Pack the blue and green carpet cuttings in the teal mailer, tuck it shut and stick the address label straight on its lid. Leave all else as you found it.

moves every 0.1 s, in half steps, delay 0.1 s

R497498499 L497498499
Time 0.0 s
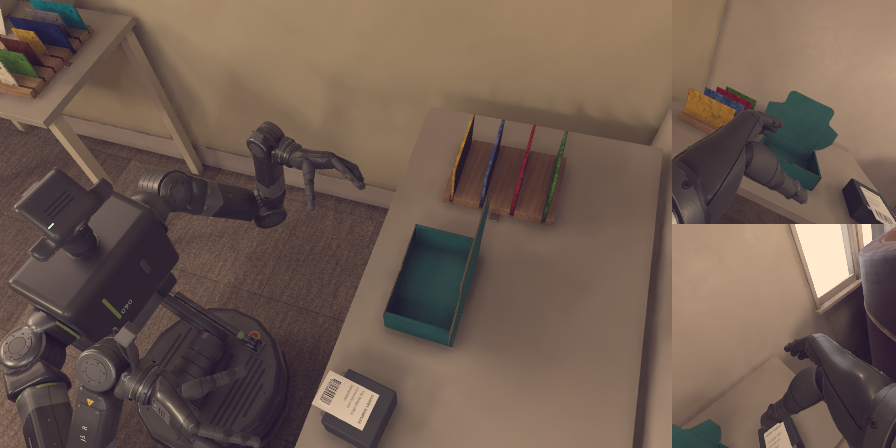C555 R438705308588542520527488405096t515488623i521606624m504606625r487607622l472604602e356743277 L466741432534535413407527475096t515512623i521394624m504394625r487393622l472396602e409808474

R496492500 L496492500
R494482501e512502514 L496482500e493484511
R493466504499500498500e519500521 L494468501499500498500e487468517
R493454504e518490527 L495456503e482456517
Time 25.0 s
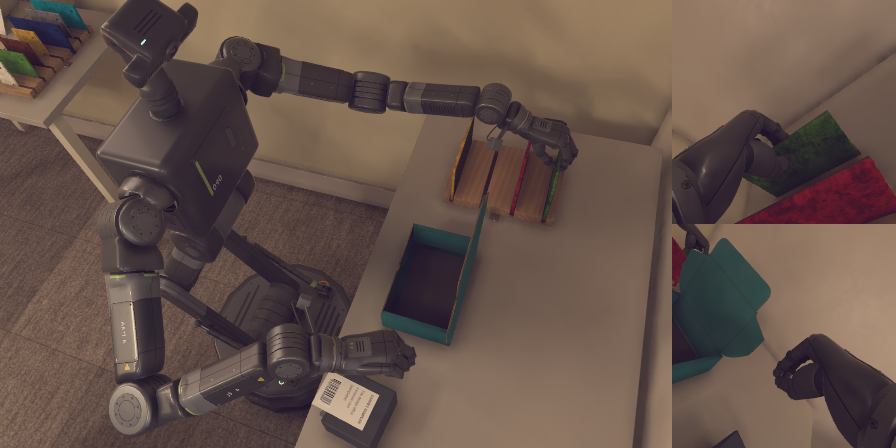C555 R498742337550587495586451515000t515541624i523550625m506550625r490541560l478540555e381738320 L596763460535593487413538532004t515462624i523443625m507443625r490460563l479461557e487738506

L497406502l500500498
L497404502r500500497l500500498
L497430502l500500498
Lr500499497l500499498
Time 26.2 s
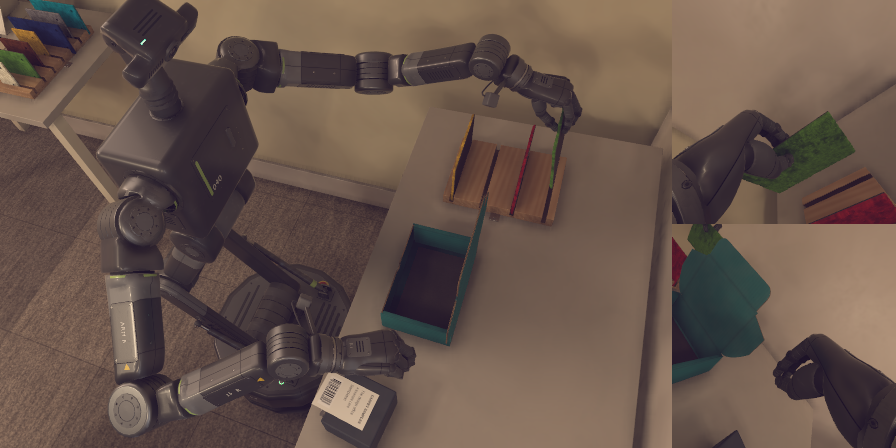C555 R498742337550587495586451515000t515541624i523550625m506550625r490541560l478540555e381738320 L588730460535593487414538533003t515462624i523444625m506444624r490458556l478459551e490729513

L381500510
L380500508
L382500503
L387500495498500501500e467520544
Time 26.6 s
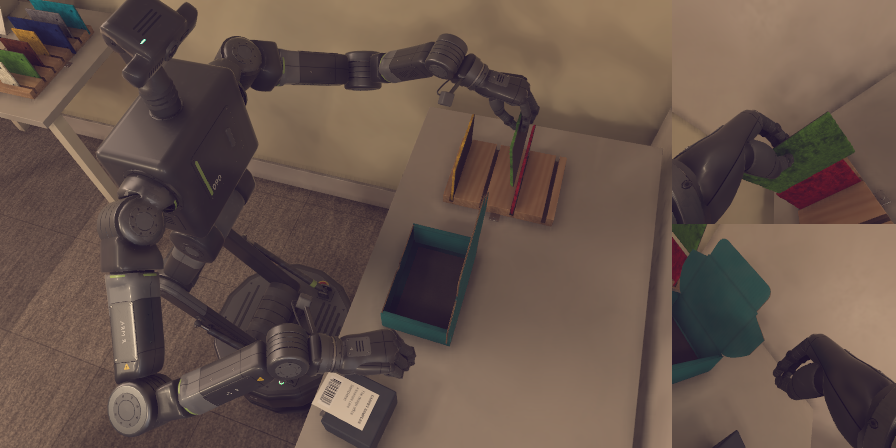C555 R498742337550587495586451515000t515541624i523550625m506550625r490541560l478540555e381738320 L566729462536592487414538533003t515462624i523444625m506444624r489458556l478458551e483737525

L396504474497500499500
L408508451498500497500
L416512426498500497500
L422512411497500495500
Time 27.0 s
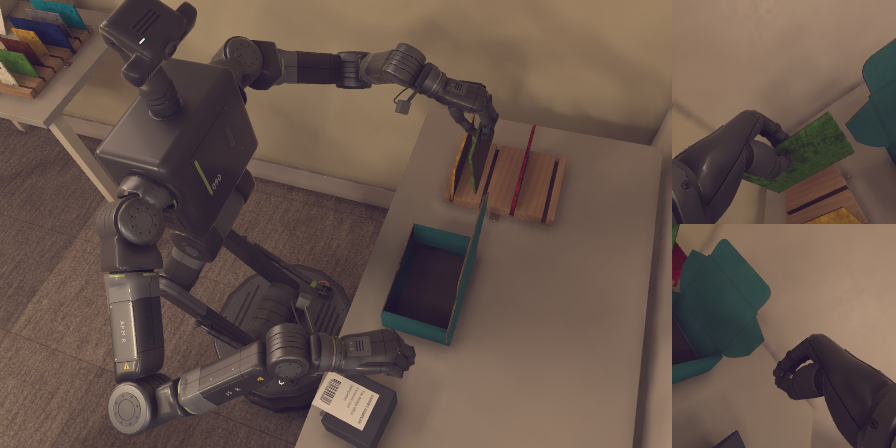C555 R498742337550587495586451515000t515541624i523550625m506550625r490541560l478540555e381738320 L545730457537592486414540532003t515462624i523444625m506444624r489458556l478458551e478742529

L426512406499500494500
L428514405498500492500
L435516406498500492500
L440520403495502491500
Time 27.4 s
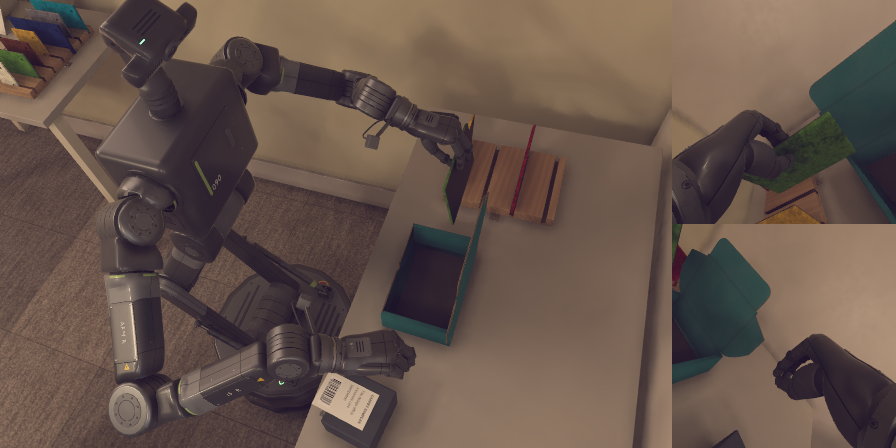C555 R498742337550587495586451515000t515541624i523550625m506550625r490541560l478540555e381738320 L531733439541590485416544532003t515462624i523444625m506444624r489458556l478458551e479748517

L447524399494502490500e494524421
L454528399496500489500e489522421
L456528398496500489500e486520418
L458528402496500489500e481520421
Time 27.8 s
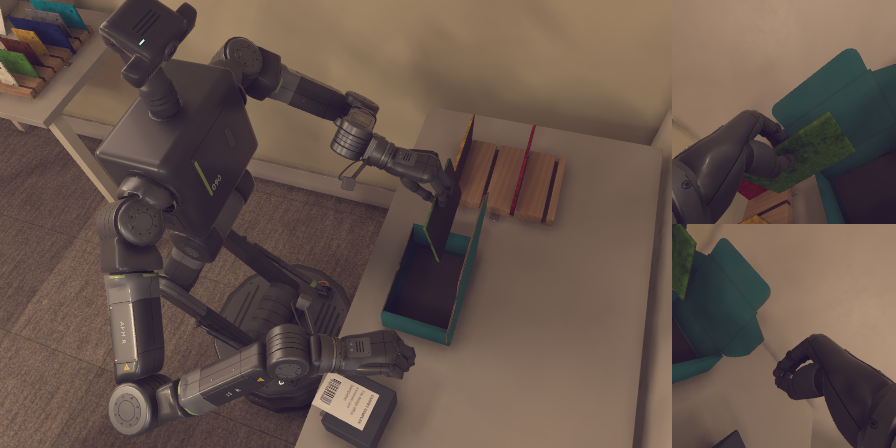C555 R498742337550587495586451515000t515541624i523550625m506550625r490541560l478540555e381738320 L521738419547586482419551530003t515462624i523444625m506444624r489458556l478458551e477753501

L462532413494500490500e478520437
L471532433494500490500
L482528464495502491500
L491522484498502492500
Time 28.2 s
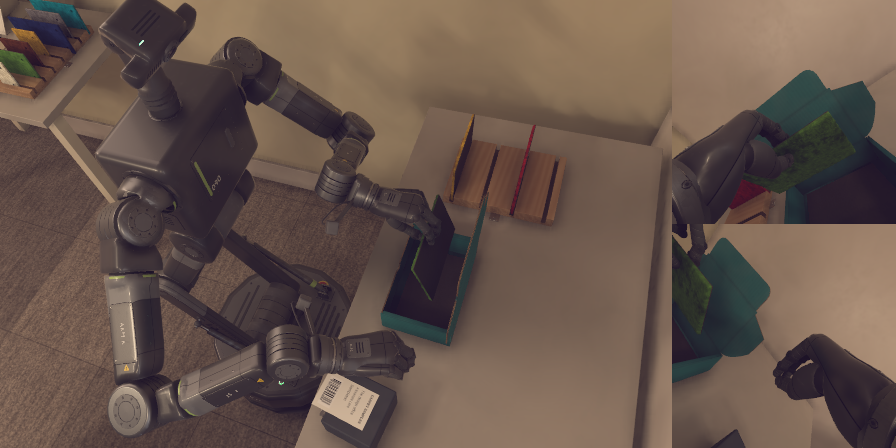C555 R498742336550587495586451515000t515541624i523550625m506550625r490541560l478540555e381738320 L514744401554582479423557529003t515462624i523444625m506444624r489458556l478458551e473757488

L497510499
L499502503499500498500
hold
L498498501
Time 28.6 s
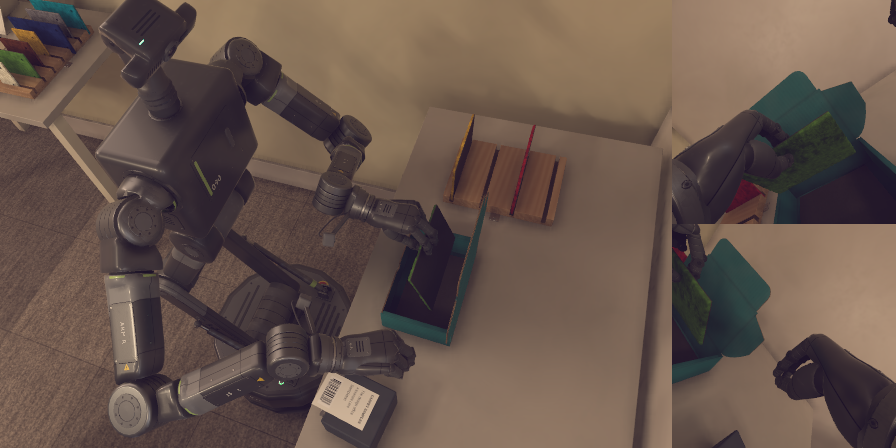C555 R498742337550587495586451515000t515541624i523550625m506550625r490541560l478540555e381738320 L513747398556580478426560529003t515462624i523444625m506444624r489458556l478458551e472759488

hold
L499504503498500497500
L501516502496500493500
L503538501494498485500
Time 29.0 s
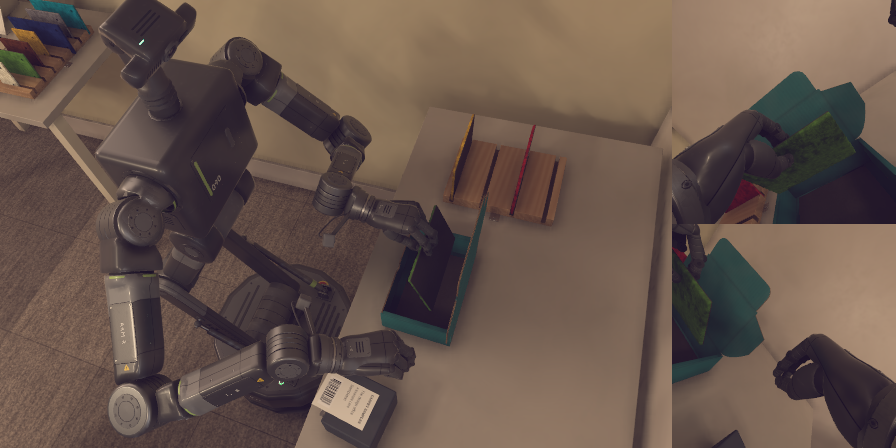C555 R498742337550587495586451515000t515541624i523550625m506550625r490541560l478540555e381738320 L513747398557579478426561528003t515462624i523444625m506444624r489458556l478458551e471759488

L505556497491498475500
L505572497489500469500e472526532
L507574496489500472500e476522527
L505564497490500478500
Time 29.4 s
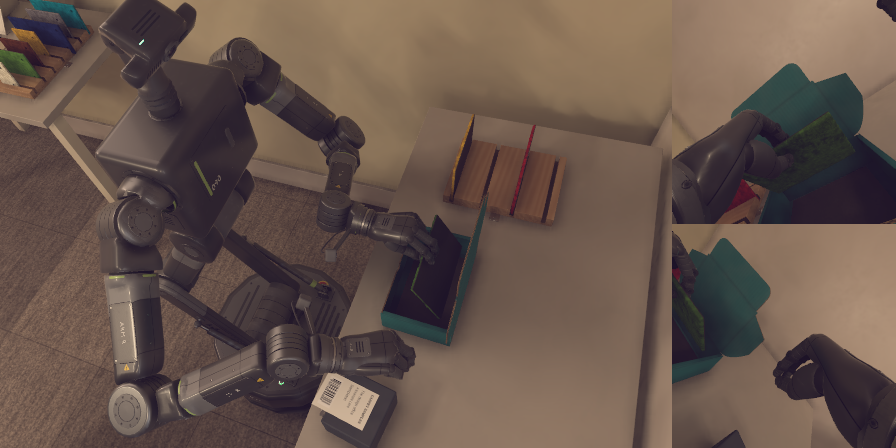C555 R498742337550587495586451515000t515541624i523550625m506550625r490541560l478540555e381738320 L515758397568569475435572524003t515462624i523444625m506444624r489458556l478458551e467764492

L506550499495500487500
L504532500
L503520501499500498500
L501510502t500484494i499507497r500499500
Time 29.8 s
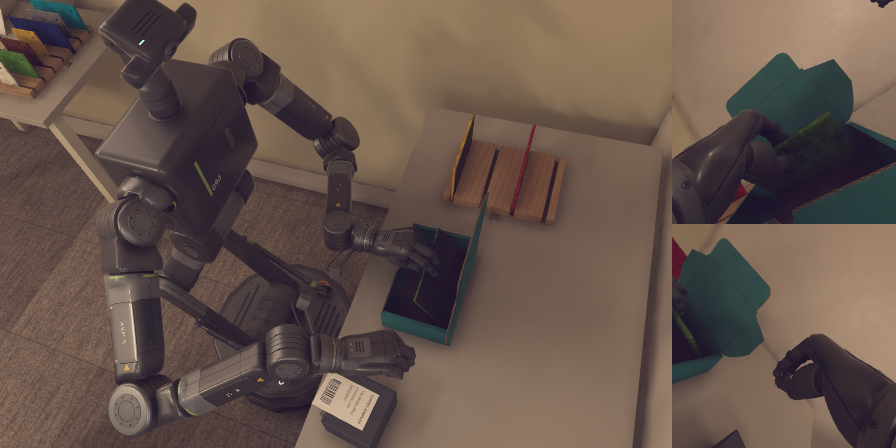C555 R498742337550587495586451515000t515541624i523550625m506550625r490541560l478540555e381738320 L516768396574561472443580521003t515462624i523444625m506444624r489458556l478458551e463766495

hold
hold
hold
hold
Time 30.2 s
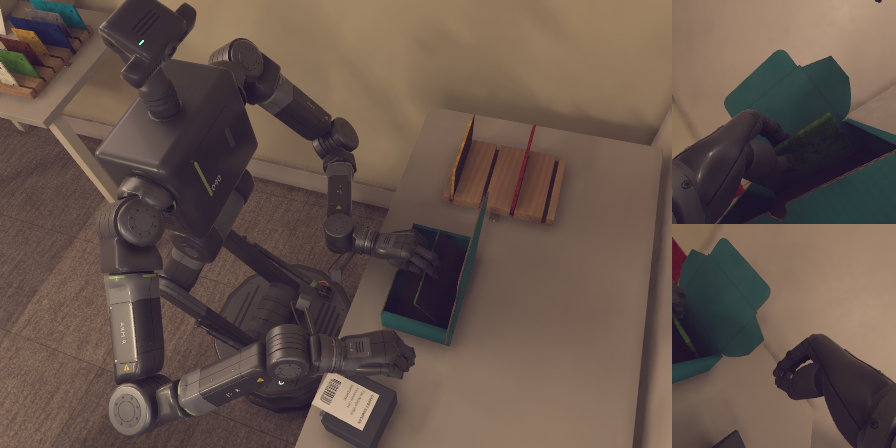C555 R498742337550587495586451515000t515541624i523550625m506550625r490541560l478540555e381738320 L516770396574560472443580521003t514462624i523444625m506444624r490457556l478458551e463767495

hold
hold
L500496504
hold
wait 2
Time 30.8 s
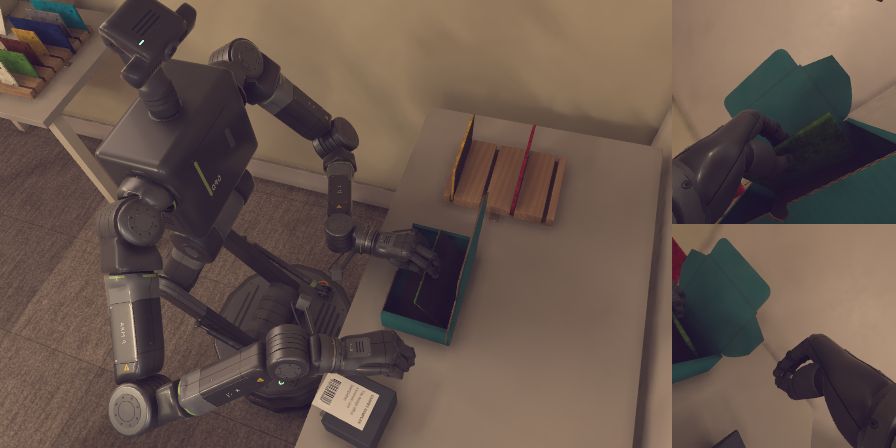C555 R498742337550587495586451515000t515541624i523550625m506550625r490541560l478540555e381738320 L517770396574561472443580521003t514462624i523444625m506444625r490457556l478458551e463767495

L497498502502500503500t501488496i499505498m500505498
Rt500499500i500502500m500503500r500500501l500500501 L495498503502500508500t500496499i500502500m500502500
Rt500491501i501511501m500511501r500500502l500500502 L493500504506500515500t500501500i500499500m500499500
Rt500486501i502516501m500514501 L492502507507500521500t500501500i500499500
Rt500486500i500515500m500514500r500500502l500500502 L492502507510500526500t500501500i500498500m500498500
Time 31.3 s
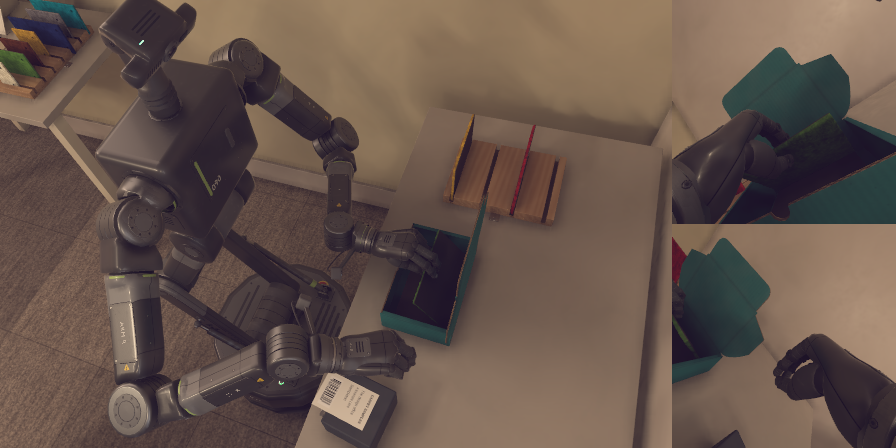C555 R498742337550587495586451515000t515540624i524553625m506553625r490541561l478540555e381738320 L516770396571565473439576522005t514463624i523444625m506443625r490457556l478458551e463767495

Rr500500502l500500502 L493504504511500528500t500501500i500497500m500497500e510492490
Rm500504500r500500502 L495504503511500528500t500506499i500494500m500494500r500501501l500501501e513490486
Ri500501500r500500502 L497508502510500526500t501513499i500488500m500488500r500500503l500500503
Rr500500502 L498510504510500529500t501520499i500484501m500484501r500501504l500501504
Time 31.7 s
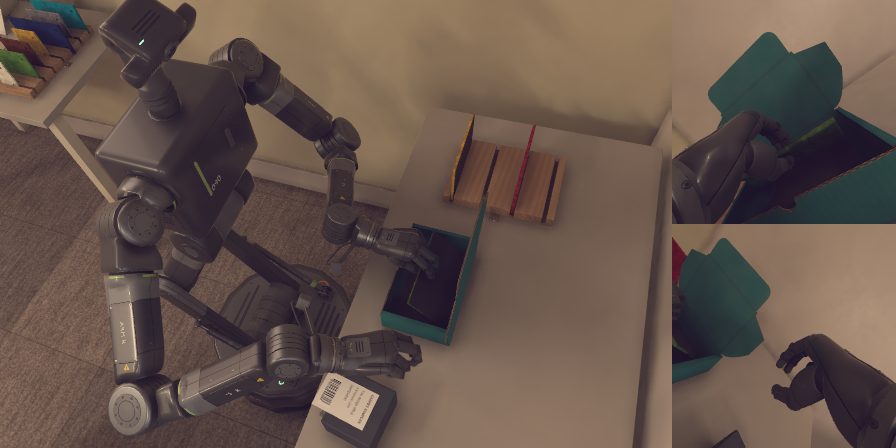C555 R498742337550587495586451515026t515527624i524567625m506567625r490541564l478540558e381738320 L514772397558579478426562528011t514466624i523440625m506440625r490457556l478458551e465765493

Rl501499501 L498512501510500529500t501519499m500488501r500503504l501502506
Rr500499501 L499512503511500528500t501514499r500502506
L499516503510500526500t501508499m501498500l501501502
L499516503510500526500t501503500l500500502
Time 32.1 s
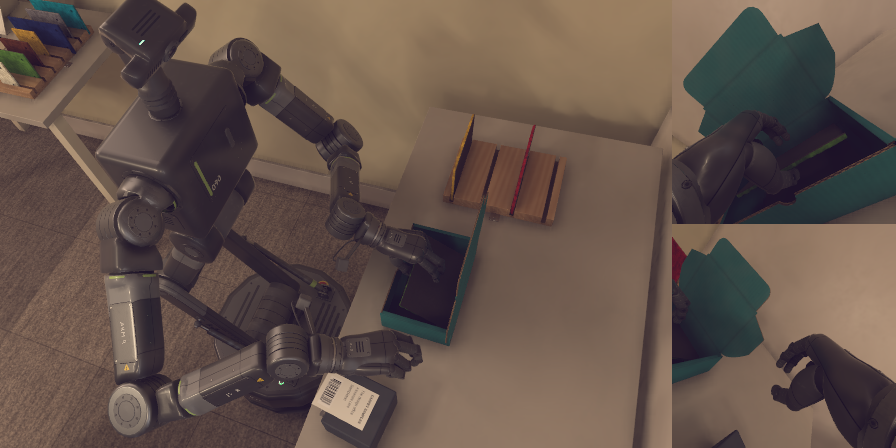C555 R498742337550587495586451515027t515526624i524568625m506567625r490541566l478539559e381738320 L513775397541590484416544531047t515487623i523425626m506425626r490460562l478460557e466764490

L499516503511500528500t500500501r500500502e512486481
L497512502510500526500t500497501e514486480
L493506504509500525500t500495501l501500501
L490492506505500518500t500494501
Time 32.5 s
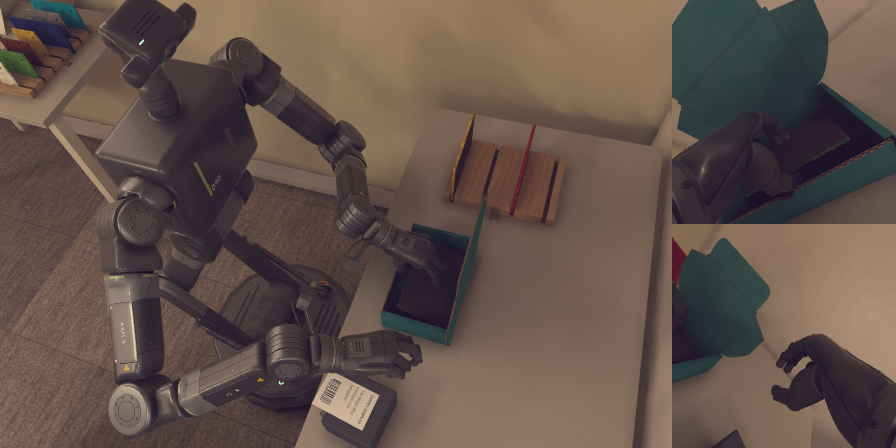C555 R498742337550587495586451515027t515526624i524568625m506567625r490540566l479539559e381738320 L513779398524597491410525534051t516490624i523425626m507424625r490460565l478460559e468762486

L489472509t499493501
L491454512498500497500t499494500
L496438518496500489500t499495500
L508422530494500481500
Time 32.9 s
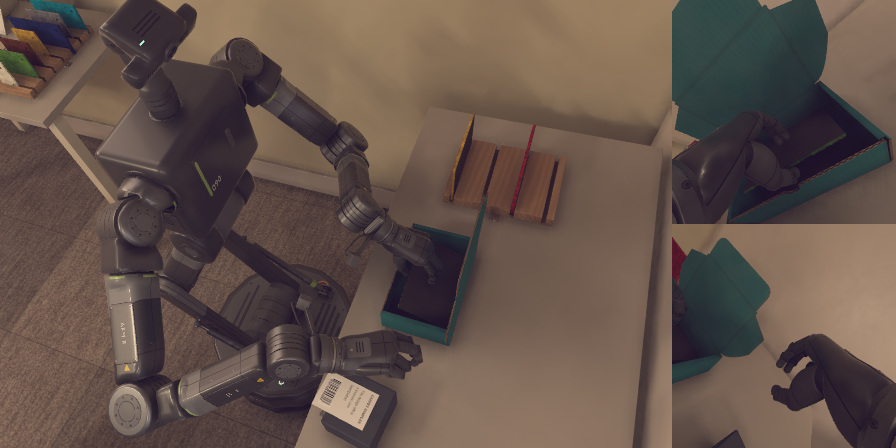C555 R498742337550587495586451515027t515526624i524568625m506567625r490540566l479539559e381738320 L510775399517598493408518535044t515483625i523425626m507424625r490460566l479460560e469761485

R500494504 L517414546493502479500t500499500
R506482510502504499500 L528418562493504479500t500501500e526480559
R514464520503512498500 L539426577493508483500e527476579
R526438534505520497500 L546440589494512490500e522474596
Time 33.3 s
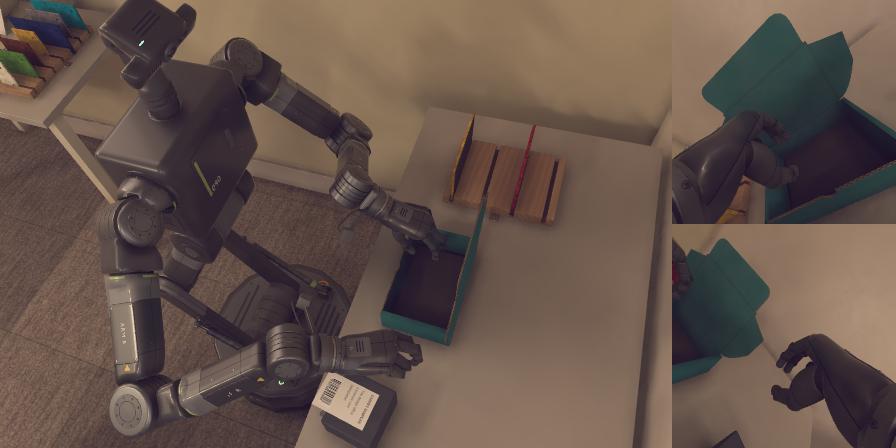C555 R498741337550587495586451514027t515526624i524568625m506567625r490540566l479539559e382738320 L514760406530595488412532535041t515481625i523425626m507424625r490460566l479460560e473758492

R538418543509528495500 L551450598496516493500
R545404550510534494500 L555456600496518493500
R545404555510534494500 L553456597496518493500
R547414563508532498500 L549458587494512497500
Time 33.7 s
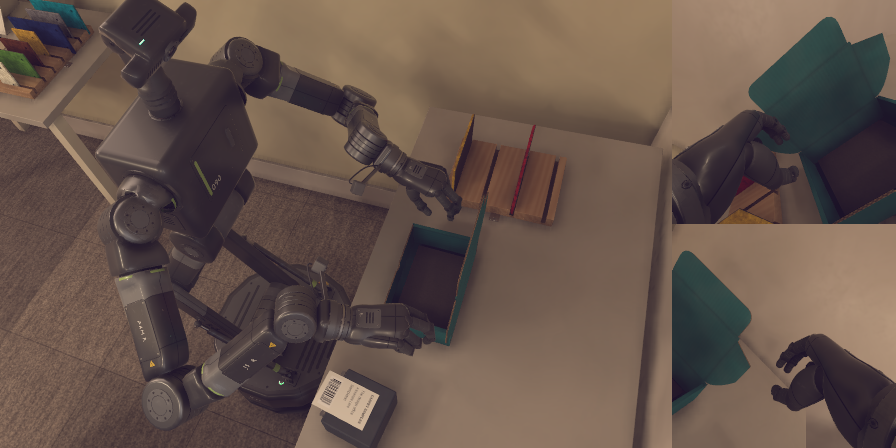C555 R505727344551586491586449496027t515526624i524568625m506567625r490540566l479539559e398740324 L524749424535592482418539542042t515482625i523425626m507424625r490460566l479460560e476752512

R549438574507526501500 L542464573489508504500
R550464589505520504500 L535474549482500513500
R552486599504514507500 L528482530479492519500
R551498607502512508500 L522486515474486524500e502496503
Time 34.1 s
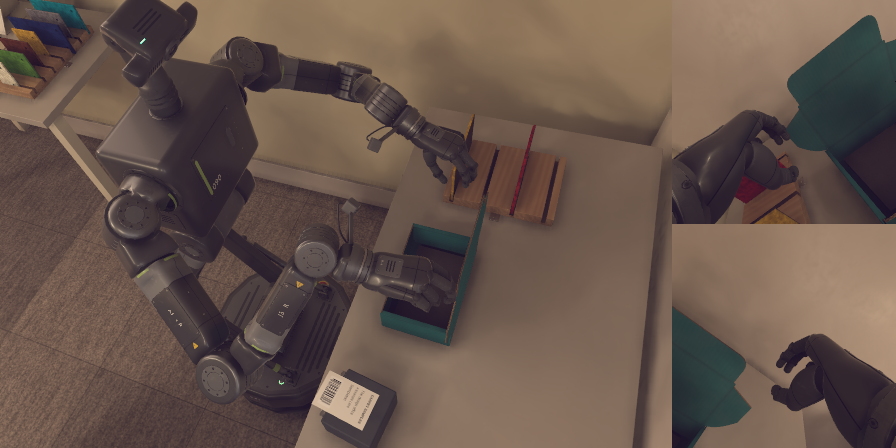C555 R515714358549586486583449477027t515526624i524568625m506567625r490540566l479539559e422737335 L533742439532591473420541544042t515482625i523425626m507424625r490460566l479460560e475747527

R550504605503510510500 L519488510474484526500
R545508596502508508500 L518488508472484527500
R539512581502504508500e552480563 L518488508472484527500
R525512552501502506500e530486540 L518490508472484527500
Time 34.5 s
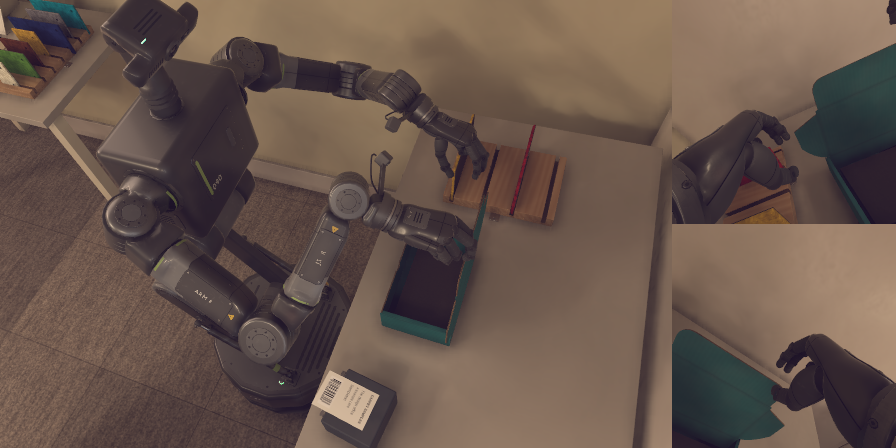C555 R526715379542589485584455470027t515526624i524568625m506567625r490540566l479539559e439733351 L537740441519589459410532529042t515482625i523425626m507424625r490460566l479460560e475747527

R515510531e517492525 L517488506472484527500
R504506511 L516490504474484526500
L516492507474484526500
L516492507473486525500
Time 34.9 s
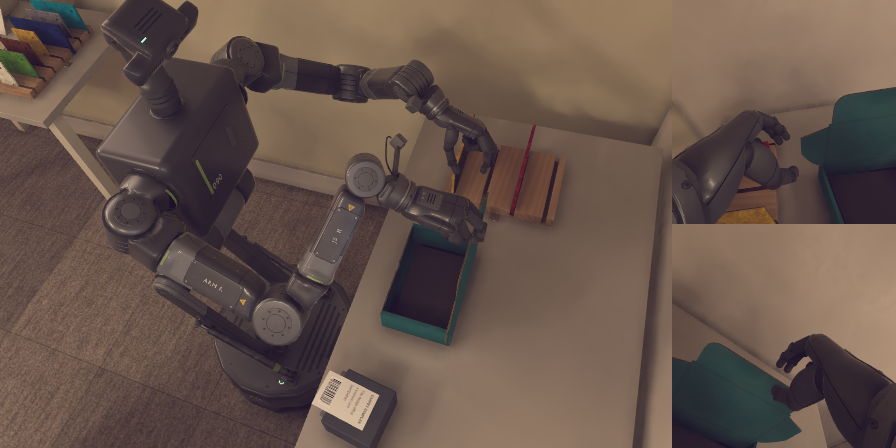C555 R530718387539591485585458469027t515526624i524568625m506567625r490540566l479539559e443731357 L541738442508583444403518514042t515482625i523425626m507424625r490460566l479460560e475748525

L516490507476486523500
L512492505480490518500
L506492503487492514500
L501496502
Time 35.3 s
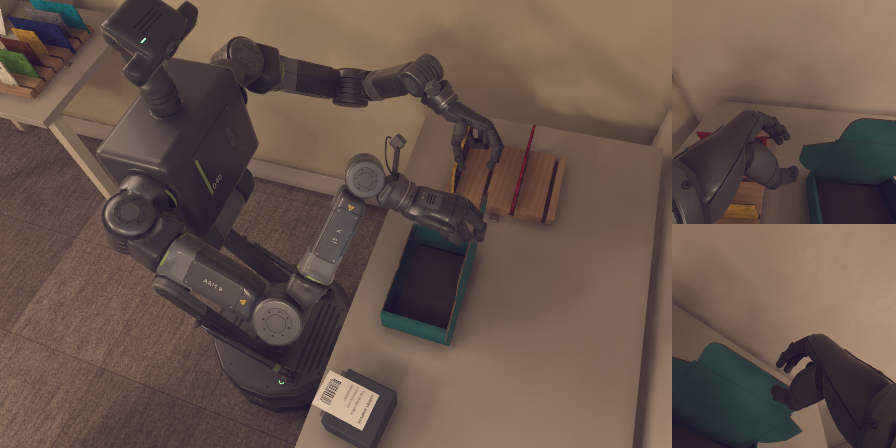C555 R530718387539591485585458469027t515526624i524568625m506567625r490540566l479539559e443731357 L544736443501573431400504503042t515482625i523425626m507424625r490460566l479460560e475749523

L499496498498498501500
hold
hold
hold
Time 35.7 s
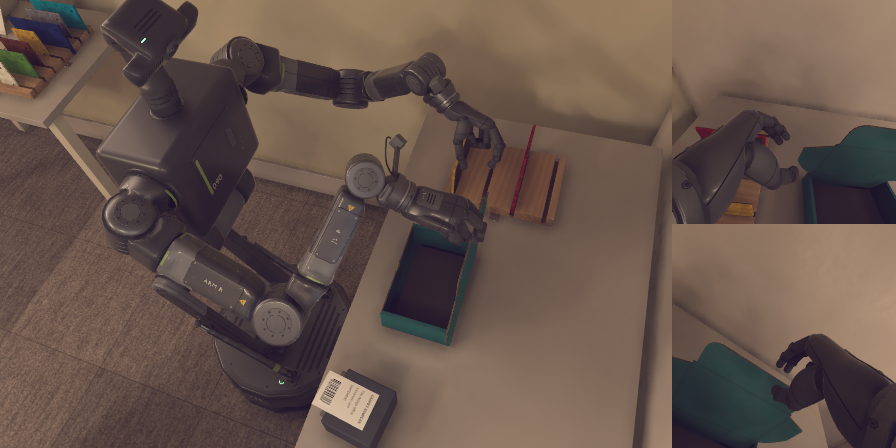C555 R530718387539591485585458469027t515526624i524568625m506567625r490540566l479539559e443731357 L545736443500571429400500501042t515482625i523425626m507424625r490460566l479460560e475750522

hold
hold
R495498496 L495496496
hold
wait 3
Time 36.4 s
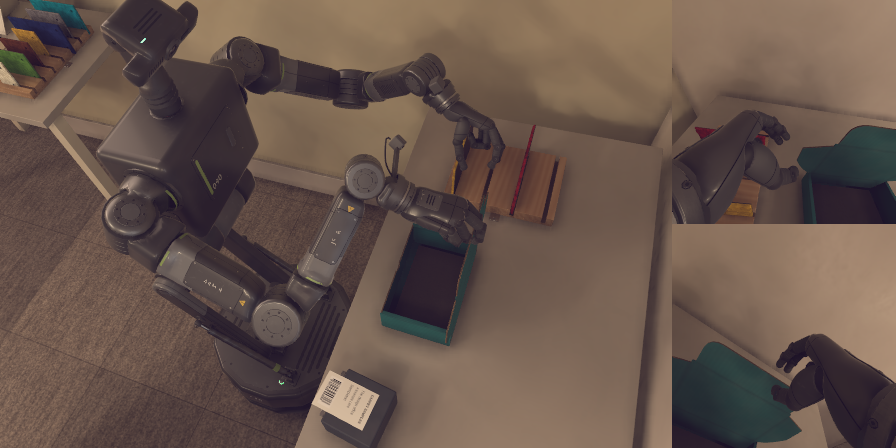C555 R530718386540591485585458469027t515526624i524568625m506567625r490540566l479539559e443731357 L545736442500571429400501501042t515482625i523425626m507424625r490460566l479460560e475750522

R501506497t500504500i500495500m500495500
R504514495
R510526494501502502500i500495500m500495500
R512530493t500504500i500495500m500495500
R510528494i500495500m500495500
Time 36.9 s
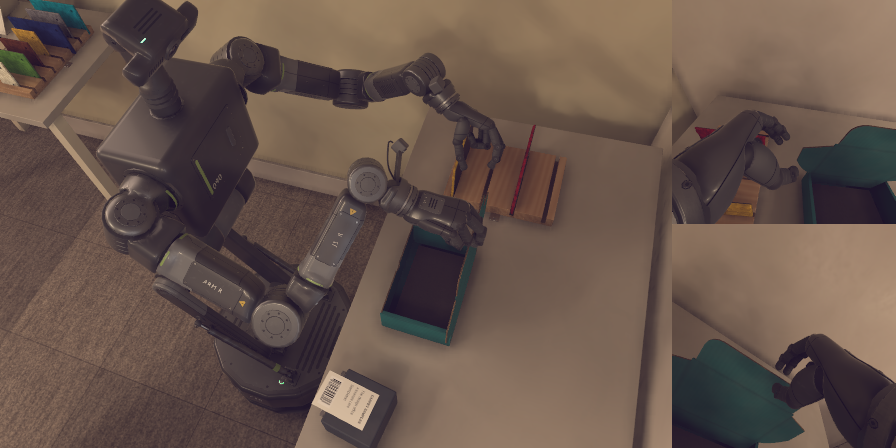C555 R531721386539591485585458469018t515529624i524563625m506563625r490540566l479539559e443732357 L545736443500571429400501501042t515482625i523425626m507424625r490460566l479460560e475750522

R504518495t500503500i500495500m500495500
R501508497t500503500i500494500m500495500
Rt500504500i500494500m500495500
Ri500494500m500494500
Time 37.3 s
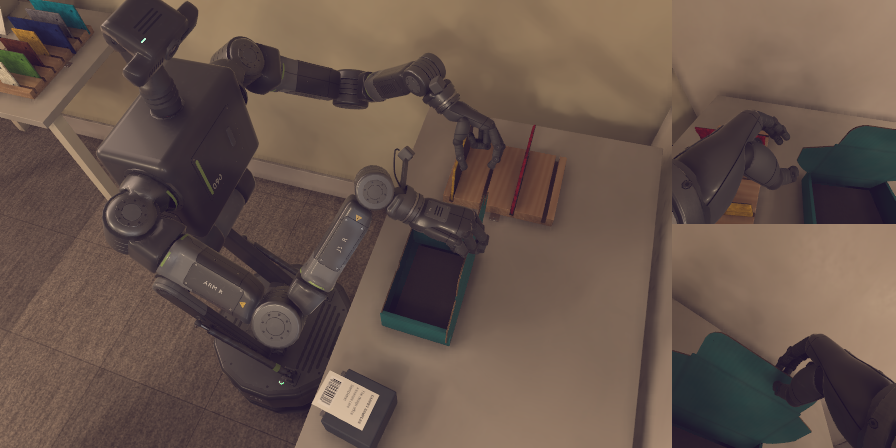C555 R533725385538591485585459468009t515533624i524557626m506557626r490540566l479539559e442734357 L545736442500571429400501501042t515482625i523425626m507424625r490460566l479460560e475750522

R495498499501500497500t500504500i500495499
R488500502497500490500t500504500
R480504505495500482500t500504499i499497499m500498499
R470510508489500472500t501512496i498494498m500494497r500501498l500500498
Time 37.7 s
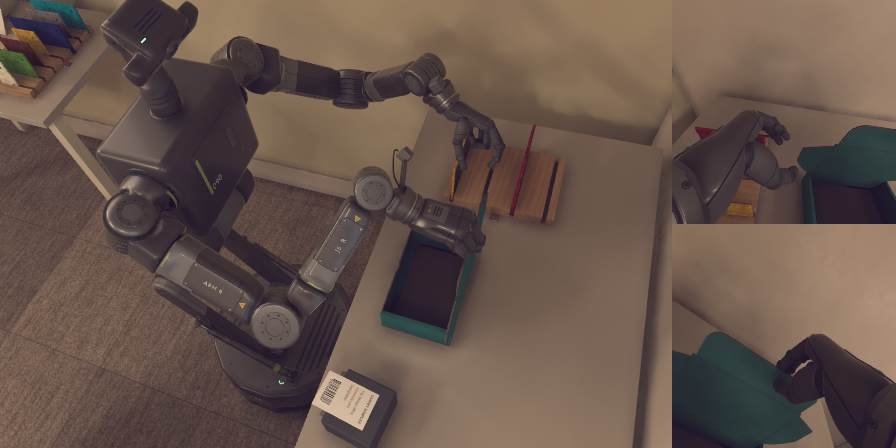C555 R532725386541590484584456468002t515535625i525552626m506552626r490540566l479539559e441735357 L545736443500571429400501501042t515482625i523425626m507424625r490460566l479460560e475750522

R466514510487500466500t502519492i497490496m499491494r500500497
R468520509485500462500t502520492i496488495m499490494l501500497e453548478
R474526508485500462500i496487495m499489494r500500497l501501497e452546481
R480532505484500461500r500500497e450548485
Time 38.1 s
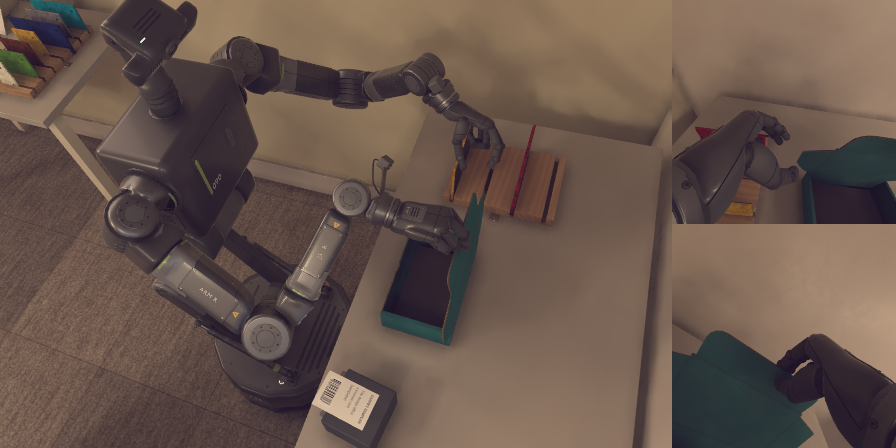C555 R527726387559577478572437472000t515538623i524552626m506552625r490540564l479539557e434744354 L544736443500571429400501501042t515482625i523425626m507424625r490460566l479460560e475750522

R485540502484500461500l501501498e449548492
R493546499485500462500r500500497l500500498e451544495
R501552497486500464500e454540501 L501500497
R506556494484500463500t502516494m496487493r500501497l500500498e461536504
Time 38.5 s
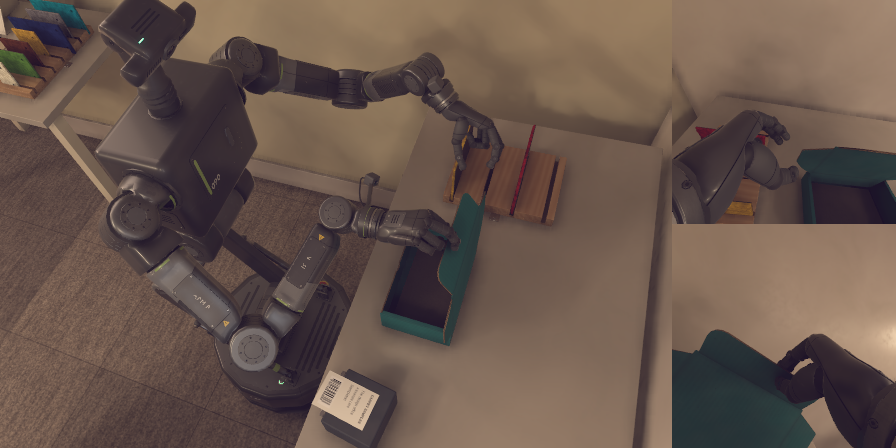C555 R524729388578555471552417480000t515540623i524552626m509552625r490540561l479540554e425752352 L544736443500571429400501501042t515482625i523425626m507424625r490460566l479460560e475750522

R509558495484500463500e467532507
R510554494485500462500e478524510
R514550492486500464500t503518493m497488494r500501498l500501499e490516515
R517550490487500466500e503510517
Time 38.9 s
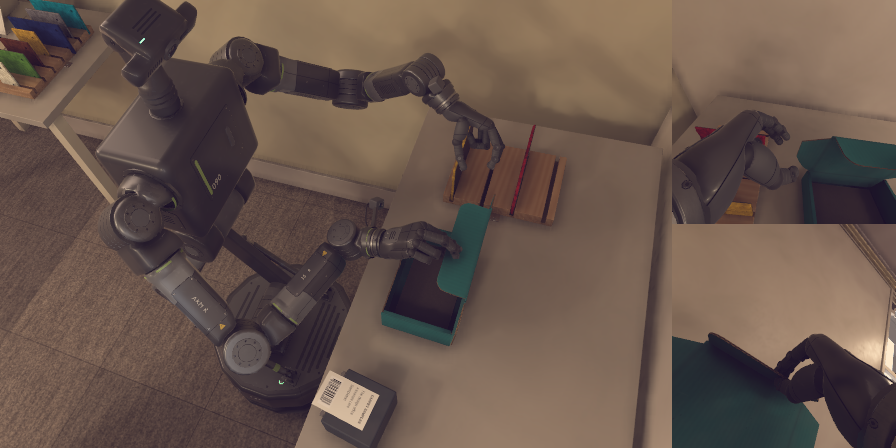C555 R526737388589530466528405489000t515538624i524551626m508551625r490541558l479540552e419758353 L544736443500571429400501501042t515482625i523425626m507424625r490460566l479460560e475750522

R520550491488500470500
R522544490490500478500
R518538492494500490500t502520492i497489496r499502499l500501499
R505522497500500504500
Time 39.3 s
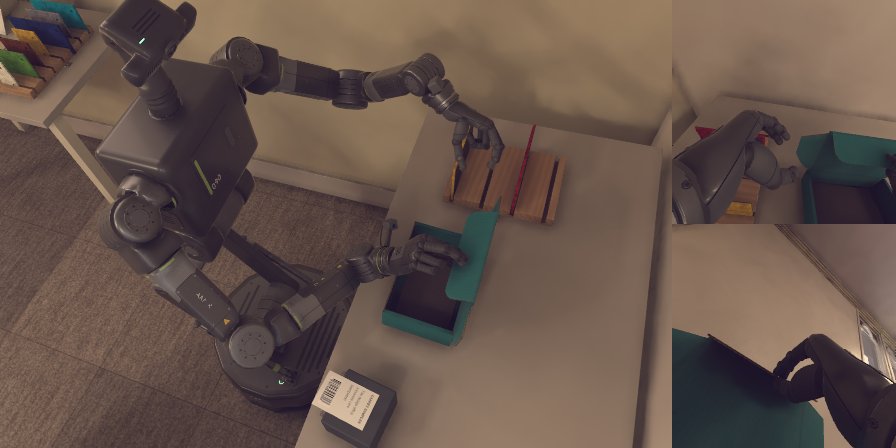C555 R530743386593506464505400498000t516537624i524552626m509553625r490542556l478541551e421759356 L544736442500571429400501501042t515482625i523425626m507424625r490460566l479460560e475750522

R490502503504500516500
R474482508509500527500
R469468511513500534500i497487494m496484492
R469460511516500539500
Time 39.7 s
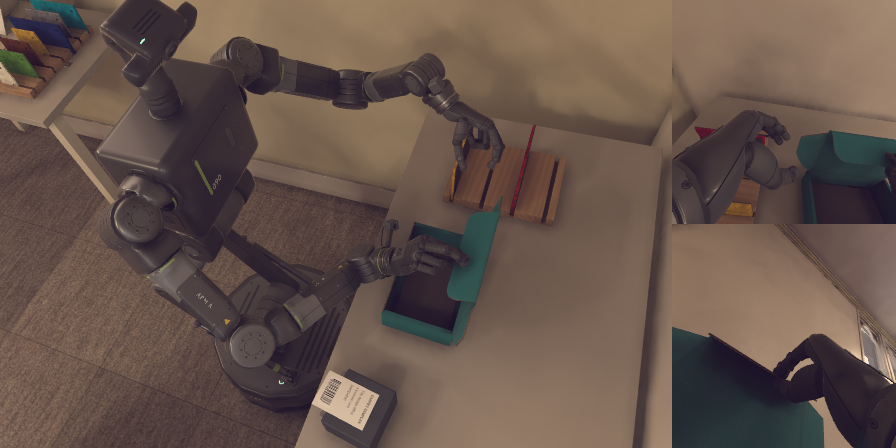C555 R529742387593510464510401496000t516538624i524552626m509553626r489543556l478542551e419759355 L544736442500571429400501501042t515482625i523425626m507424625r490460566l479460560e475750522

R476458507516500539500i497489495m497487493
R481464504513500534500t503520492m501491495
R487472501509500527500e512486493
R491484500
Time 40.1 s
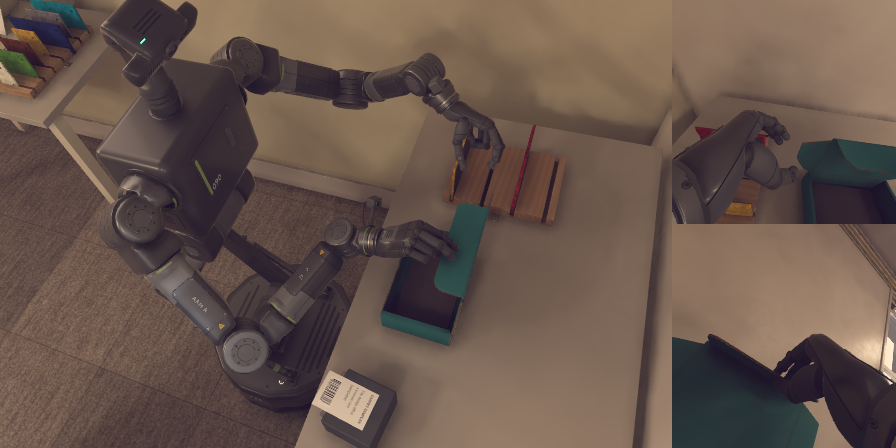C555 R524735389587536467534407487000t515537624i523550625m502550625r489543556l478542551e418760354 L545736443500571429400501501042t515482625i523425626m507424625r490460566l479460560e475750522

hold
hold
hold
Rt501510497i499494498m501495498 Lt500495500i500506500m500505500
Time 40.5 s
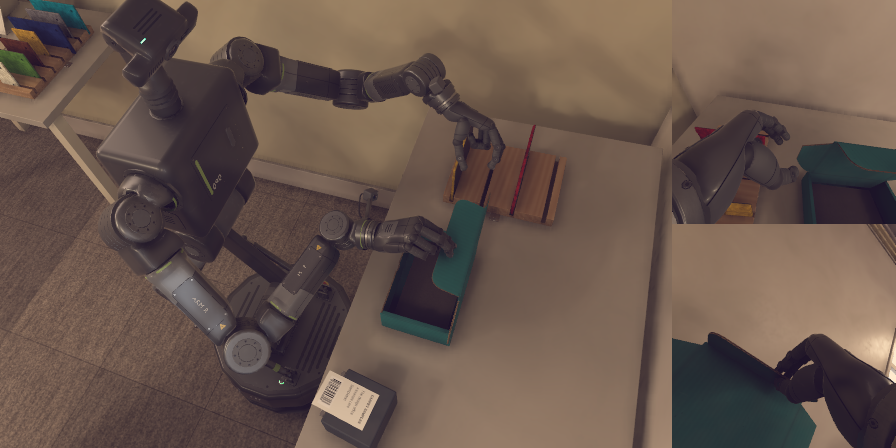C555 R523734389584542467540409485000t515538624i523551626m504551625r489543556l478542551e419758353 L545736442500571429400501501042t515482625i523425626m507424625r490460566l479460560e475750522

Rt500499500i500499500m500499500
Ri500501500m500501500 Lt500495500i500506500m500505500
Rt500498500i499501500m499501500 Lt500495500i500504500m500505500
Rt500498500i500503500m499502500 Lt500497499i500503499m500502499
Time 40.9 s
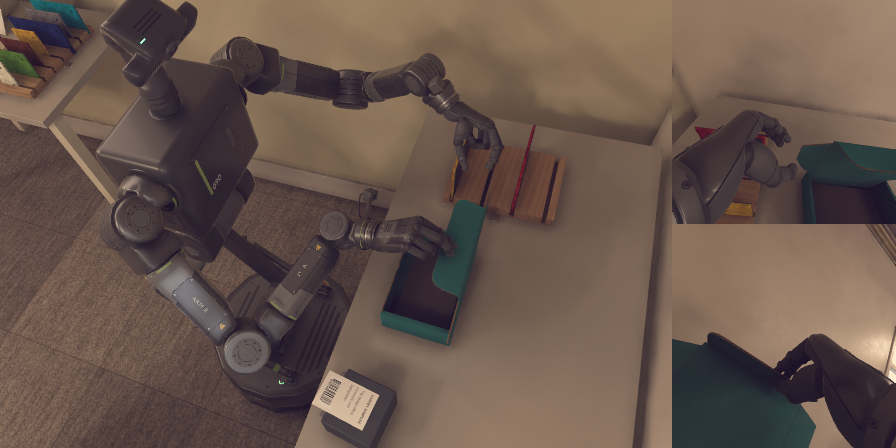C555 R523734389585542467539409485001t515536624i524552626m504552626r489543556l478542551e419758353 L545736442500571429400501501033t515477625i523430626m507429625r490460566l479460560e475750522

Rt500498500m499503500 Lt501491498i500506498m499505498r500500498l500500498
Rt500492500i500514500m500512499r500498504l500498503 Lt500499500i500501500m500501500r500500501l500501500
Rt500490500i500515500m500517499r500499503l500499503 Lt500495499i500502500m500503500r500500499l500500499
Rt500492500i500511499m502512499r500498507l501497505 Lt500492498i500503499m500504499r500499497l500500498
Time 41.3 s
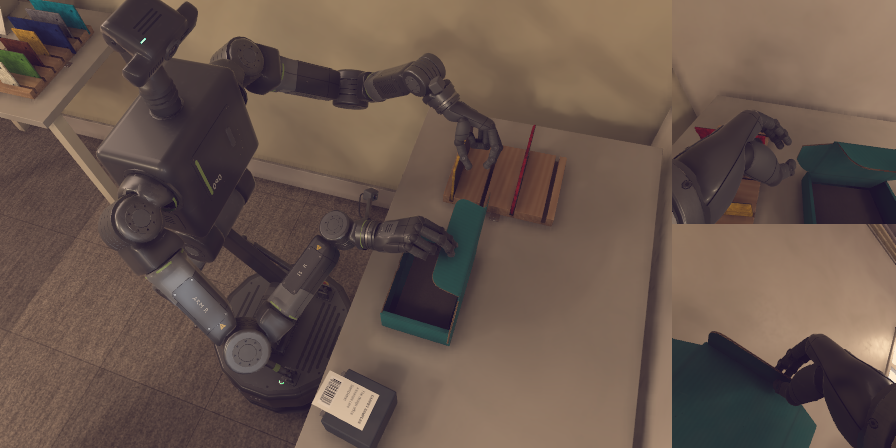C555 R523734389585542467540409485008t515533624i524557626m503557626r490543556l478542551e419758353 L545736442500571429400501501021t515471623i523435625m506434624r490460565l479461559e475750522

Rt500497500m502505500r500500504l501499505 Lt500502500i500498500m500499500r500500501l500500501
Rr500500504l500500503
Rr500500502l500500503 Lt500507502r500500502l500500502
R495496499501500502500m501499500r500500502 Lm500499501r500500501
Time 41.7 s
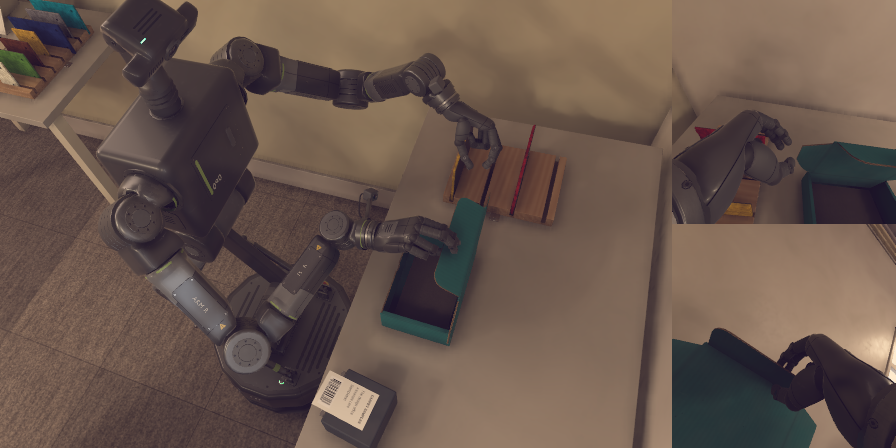C555 R523734389585542467540409485027t515526624i524568625m505568625r490541562l478540557e419758353 L545736442500571429400501501022t515471623i523434625m506434624r490460565l478461559e475750522

R490494499 Ll501500500
R478488501502500503500r500500502l501500501
R463484503502498503500
R452478497508500507500r500499501
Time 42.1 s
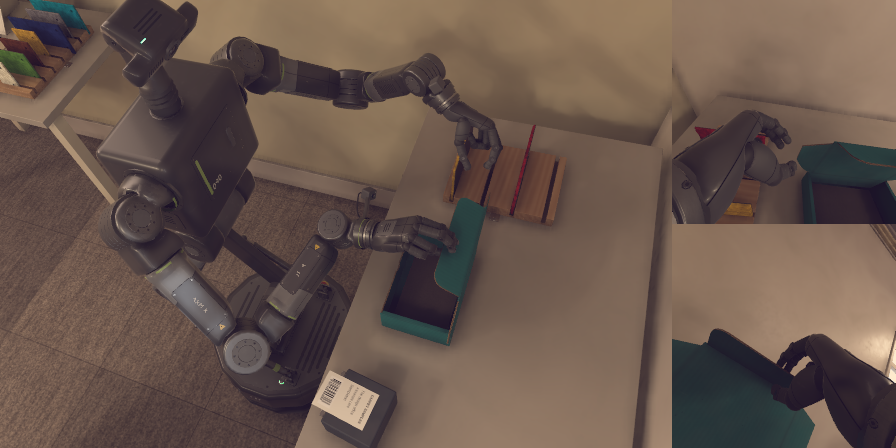C555 R522733389584544468541410485026t515527624i524568625m506567625r490541565l478539559e418758353 L545736442500571429400501501026t515474624i523433625m506433625r490460566l479461560e475750522

R450480485516500512500
R456482467527500515500e483494478
R466490448538500518500e479490468 L500500496
R472492435546500520500 L504504486501498502500
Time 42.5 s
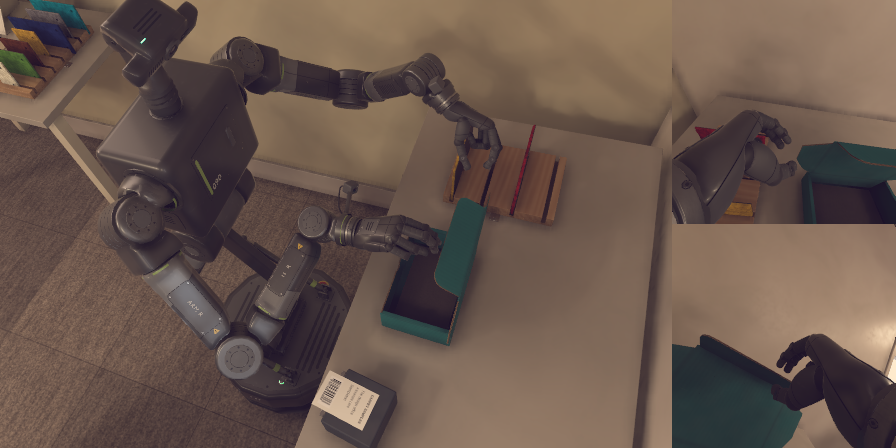C555 R513730387581553473547415476026t515527624i524568625m506567625r490541566l479539559e415759350 L545736443500571429400501501026t515474624i523433625m506433625r490460566l479461560e475750522

R477496430550498522500 L507508475502494503500
R478496430550498522500 L511510466503492505500
R480498429550500522500 L513514463503490505500
R488504431550500522500 L514514464501490506500
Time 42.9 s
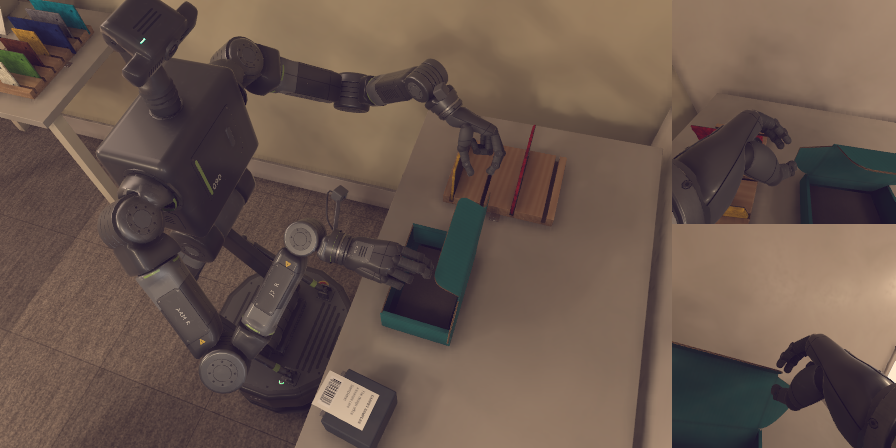C555 R508730375572569494559435452026t515527624i524568625m506567625r490541566l479539559e410756343 L546738439500571430400498498026t515474624i523433625m506433625r490460566l479461560e476750518

R503512432550500522500e486482471 L508510474
R519520432551500521500e493482476 L505504485501496502500
R531526434551500521500
R537530435550498522500
